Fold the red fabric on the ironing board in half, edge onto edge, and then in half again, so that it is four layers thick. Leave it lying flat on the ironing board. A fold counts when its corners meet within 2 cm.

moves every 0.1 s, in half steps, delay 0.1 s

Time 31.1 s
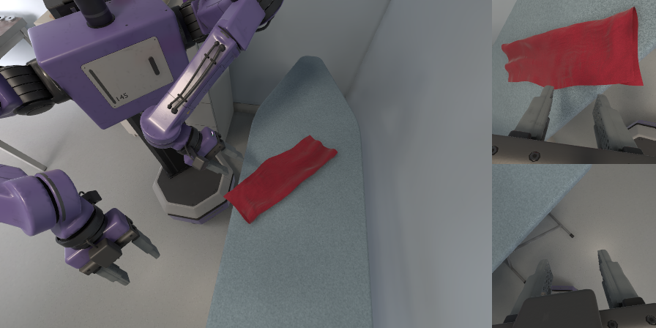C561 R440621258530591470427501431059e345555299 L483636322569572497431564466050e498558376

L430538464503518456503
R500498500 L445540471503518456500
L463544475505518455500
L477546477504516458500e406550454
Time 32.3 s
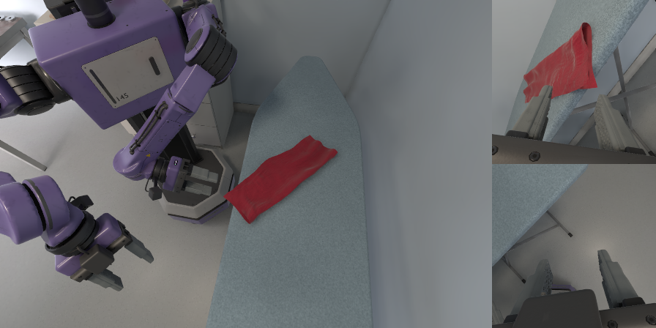C561 R439621257529591470428500431059e345555299 L471649314591539487459588477053e478577358

L503554480504512468500
L504542485501510474500
L503524490
hold
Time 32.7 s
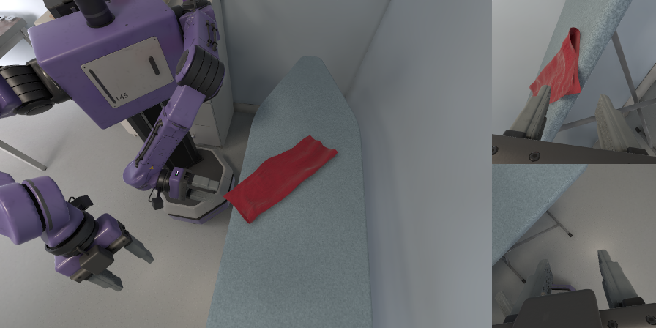C561 R439621257529591470428500431059e345555299 L472656311595525482472594480056e470585355

hold
hold
hold
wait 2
L513502498500500500497
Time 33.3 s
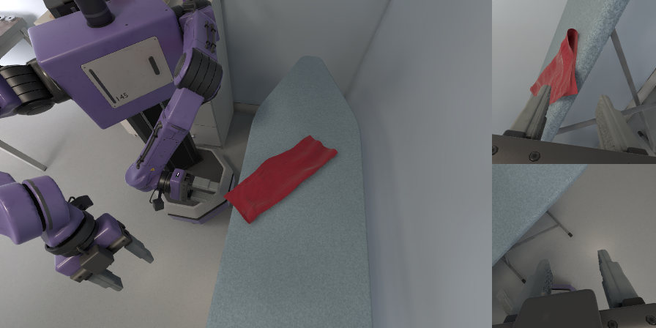C561 R439621257529591470428500431059e345555299 L472656311595524482472594480056e470585355

L527504496
L541504493500500500497
L547504491500500500495
L547504491
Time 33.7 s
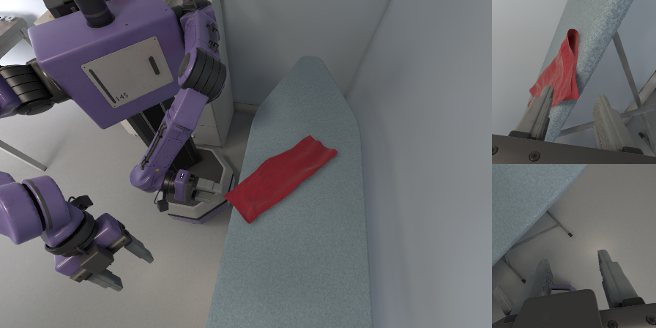C561 R439621257529591470428500431059e345555299 L478657310595524482472594480048e474585356

L541504493500500500478
L529500496
L515494497500500500474
L506490498
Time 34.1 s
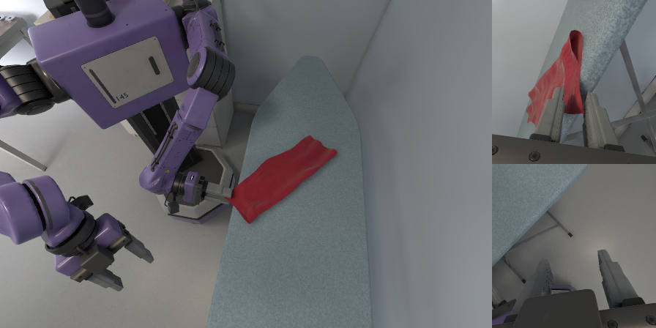C561 R439621257529591470428500431059e345555299 L483657309595524482473594479004e478585356

L500490500
L500494497
L502488499
L503474500496500508500
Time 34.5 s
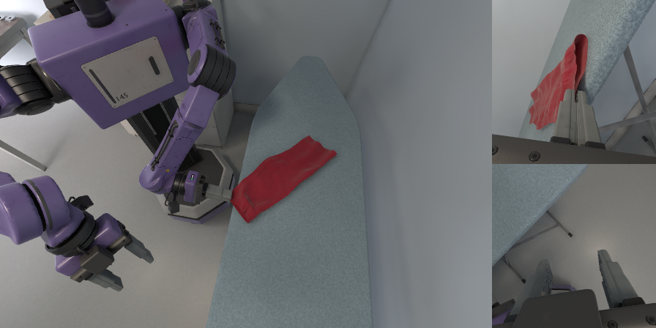C561 R440621257529591470428500431059e345555299 L483655309595524482473594480002e478584357

L506460501490500514500
L512448499485500520500
L514448500483500522500
L510460500
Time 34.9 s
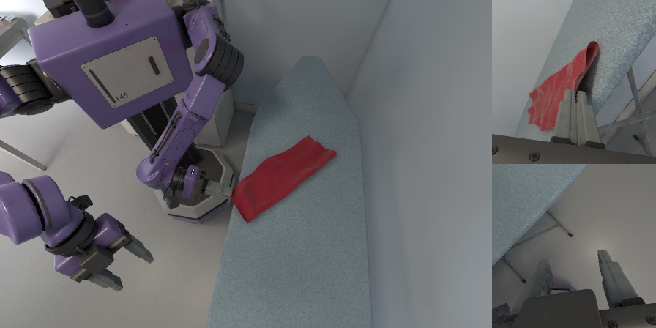C561 R439621257529591470428500431059e345555299 L484648309592533480463589473002e485578360

hold
L500490500497500502500
hold
hold
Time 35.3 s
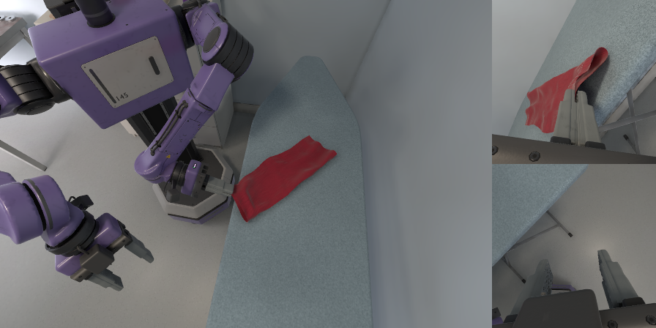C561 R439621257529591470428500431059e345555299 L485646309592534479461587471002e488576361

hold
L511480502496500508500
L522458504489500515500
L541428510480500527500
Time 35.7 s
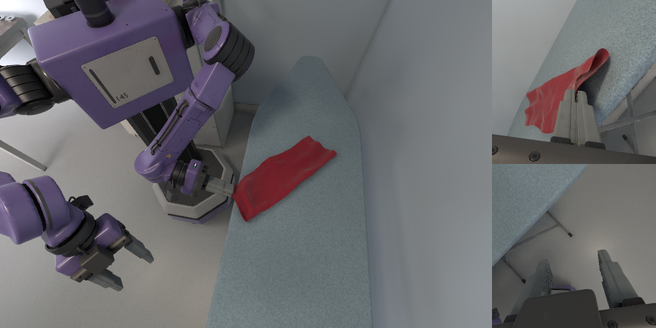C561 R439621257529591470428500431059e345555299 L486643309591537478458586470002e490575363

L556410517474500536500
L575402525470500541500
L588404533469500542500
L598418541469500542500
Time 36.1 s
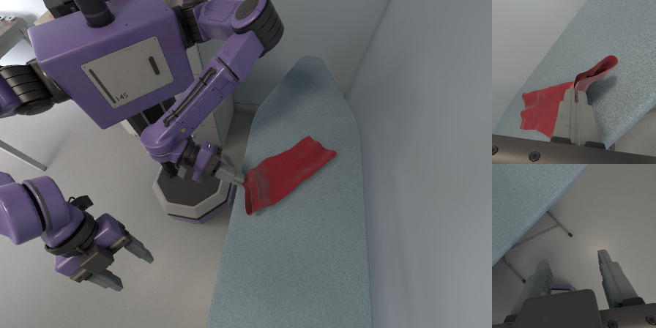C561 R439621257529591470428500431059e345555299 L498627313580553470439567457002e510569379

L604432546467498540500
L608448551469498542500
L614462556469498542500
L613478562469500542500
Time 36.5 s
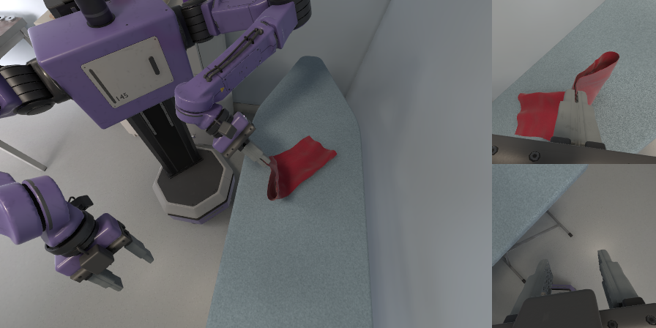C561 R439621257529591470428500431059e344555299 L513619320568563462428546448002e528574405

L612492568469500542500
L609508570469498542500
L604520571469498542500
L598534568469498542500
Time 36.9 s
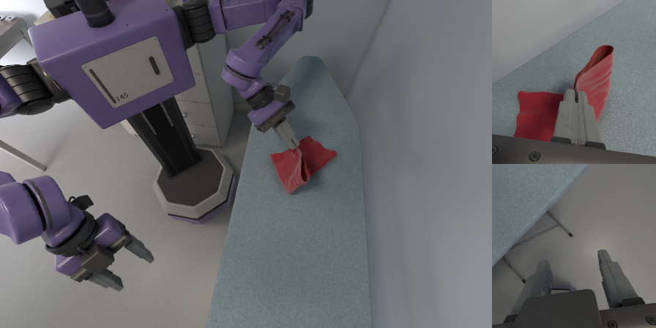C561 R440621257529591470428500431059e345555299 L532620331550570449420515442002e533586435

L590544568469500542500
L580558568469500542500
L570570568469500542500
L554584569469500542500
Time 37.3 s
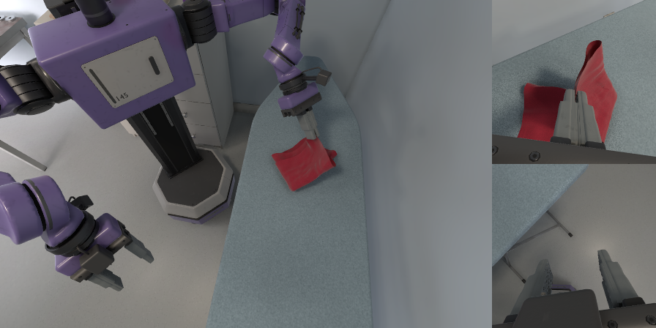C561 R440621257529591470428500431059e345555299 L545630342533571437420486442002e527593458

L540590570467500540500
L524582564471500535500
L513568552478500528500
L504544534486500518500
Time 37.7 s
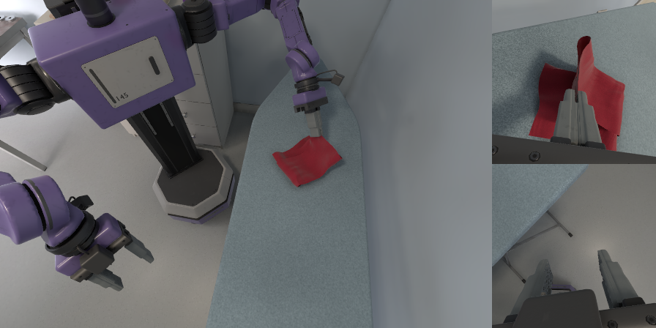C561 R440621258529591470428500431059e345555299 L549641351521566428424464445002e518596472

hold
hold
hold
hold
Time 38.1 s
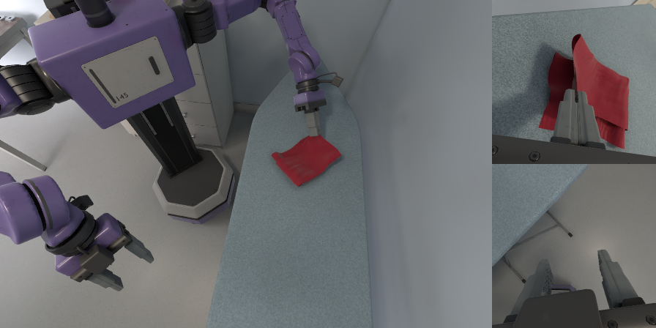C561 R439621257529591470428500431059e345555299 L549644353518565426426460446002e517596474

L495508503
L494518509
L489532515500500503500
L488540521
L488540521498500504500
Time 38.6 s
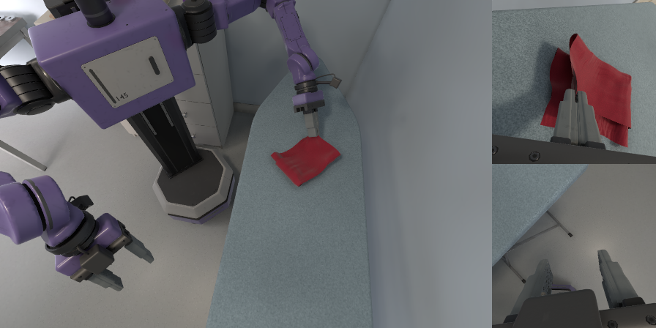C561 R439621257529591470428500431059e345555299 L548647355518565426426459446002e516596475

L488532518497500502514
L489518508
L490506500
L492500496
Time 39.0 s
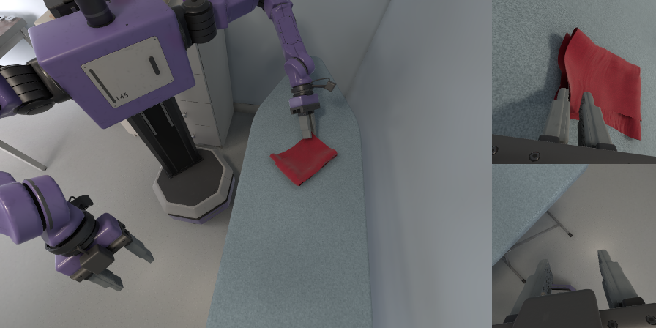C561 R440621258529591470428500431059e345555299 L546652357517564425427458447016e514597477

hold
hold
hold
L498492511e494490509
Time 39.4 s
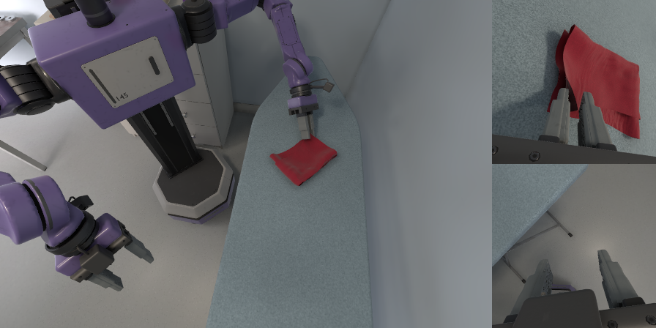C561 R439621257529591470428500431059e345555299 L546652357517564425427458447016e514597476

L495484523500500500504e481488521
L490466541e462490537
L486448552500500500535
L484422560
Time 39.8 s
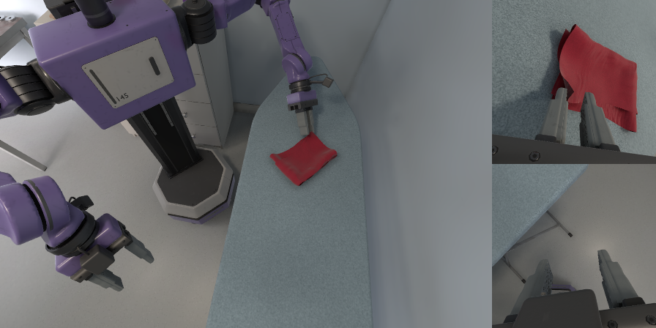C561 R440621257529591470428500431059e345556299 L544647363517564425427458447051e510595481

L484408563500500500521
L485408555
L487424544
L491450526
